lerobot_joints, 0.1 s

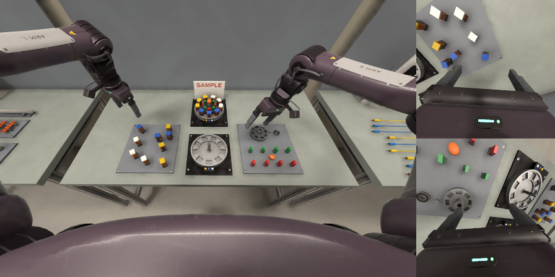R joints 99 47 -105 82 -73 25 103, 537 -218 126, -8 33 -94, -40 85 33, 110. L joints 116 37 -135 68 -71 30 87, 590 354 163, -1 0 -100, 52 85 0, 110. Torso joints 778. Base. Head 0 55. Camera 129 0 609, 56 0 -83, 0 -100 0
{"right_j1.pos": 98.6, "right_j2.pos": 46.6, "right_j3.pos": -105.5, "right_j4.pos": 82.4, "right_j5.pos": -73.2, "right_j6.pos": 25.0, "right_j7.pos": 103.4, "right_grip.pos": 100, "left_j1.pos": 116.4, "left_j2.pos": 36.7, "left_j3.pos": -134.8, "left_j4.pos": 68.0, "left_j5.pos": -71.4, "left_j6.pos": 29.9, "left_j7.pos": 86.6, "left_grip.pos": 100, "t1.pos": 778.0, "forward.pos": 0.0, "left.pos": 0.0, "turn_left.pos": 0.0, "pan.pos": 0.0, "tilt.pos": 55.4}

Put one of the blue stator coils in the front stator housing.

{"right_j1.pos": 104.9, "right_j2.pos": 42.4, "right_j3.pos": -112.8, "right_j4.pos": 81.2, "right_j5.pos": -73.5, "right_j6.pos": 24.5, "right_j7.pos": 102.1, "right_grip.pos": 100, "left_j1.pos": 116.5, "left_j2.pos": 36.7, "left_j3.pos": -134.8, "left_j4.pos": 68.1, "left_j5.pos": -71.5, "left_j6.pos": 29.9, "left_j7.pos": 86.6, "left_grip.pos": 100, "t1.pos": 777.6, "forward.pos": 0.0, "left.pos": 0.0, "turn_left.pos": 0.0, "pan.pos": 0.1, "tilt.pos": 55.4}
